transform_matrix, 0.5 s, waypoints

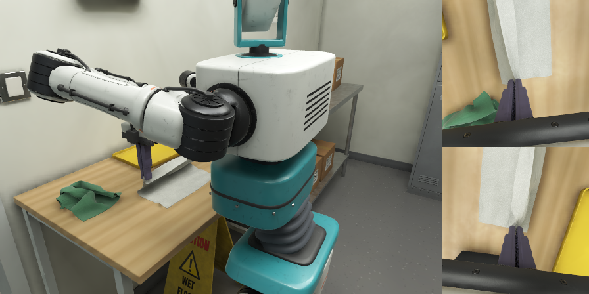R 419 -210 80, 1 0 -100, 100 -5 1, 3. L 433 16 80, 0 0 -100, -100 5 0, 3. Base. Camera -230 632 536, 49 -78 -38, -85 -53 -1
right matrix: 0.050 0.999 0.006 0.419 0.999 -0.050 0.000 -0.210 0.000 0.006 -1.000 0.080; gripper: 0.003
left matrix: -0.049 -0.999 0.003 0.433 -0.999 0.049 -0.001 0.016 0.000 -0.003 -1.000 0.080; gripper: 0.003
base: 0.000 0.000 0.000

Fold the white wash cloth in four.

right matrix: 0.051 0.999 0.002 0.382 0.999 -0.051 0.000 -0.210 0.000 0.002 -1.000 0.051; gripper: 0.001
left matrix: -0.050 -0.999 -0.002 0.397 -0.999 0.050 0.001 0.018 -0.001 0.002 -1.000 0.051; gripper: 0.004
